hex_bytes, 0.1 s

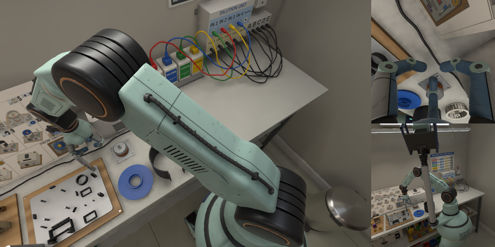R -370 643 300, 1 100 0, 57 0 83, 27, tips 0 -21 133, 19 11 132, -19 11 133. Base. Head -32 58. Camera 695, 0 85 53, 100 0 0

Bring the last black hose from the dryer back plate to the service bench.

7FC803863800800800CE2800800800800800800800800800800800800800800
